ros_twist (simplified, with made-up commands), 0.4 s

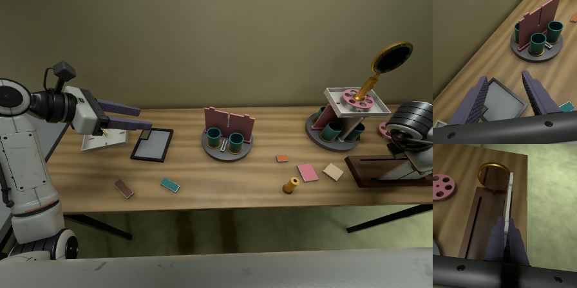R 371 -578 119, -1 -70 -71, -100 1 0, 5. L 511 208 184, 46 -57 -68, -78 -62 0, 62. Base. Camera 143 -2 561, 58 -2 -81, -3 -100 0

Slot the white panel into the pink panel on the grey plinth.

right_twist: {linear: {x: 0.018, y: 0.050, z: 0.097}, angular: {x: 0.01, y: 0.00, z: 0.21}}
right_gripper: {position: 0.000}
left_twist: {linear: {x: 0.000, y: 0.000, z: 0.000}, angular: {x: 0.00, y: 0.00, z: 0.00}}
left_gripper: {position: 0.062}
cmd_vel: {linear: {x: 0.000, y: 0.000}, angular: {z: 0.000}}
